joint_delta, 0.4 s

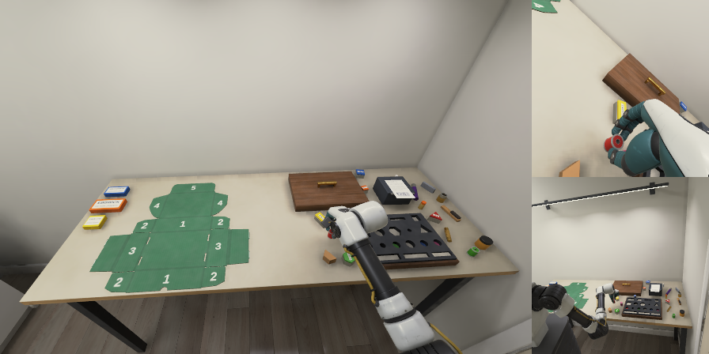R joints 5 27 104 20 -72 12, 474 -368 73, 0 0 -100, 100 -10 0, 17, tips 15 30 124, 24 62 125, 7 62 125, -10 41 57, -21 41 52. Torso joints 442. Base. Camera 75 -25 706, 75 -19 -63, -25 -97 0

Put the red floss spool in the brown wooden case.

R433590531459501725485t501508498i498496499m500496498r500501499l500500499 B500500500
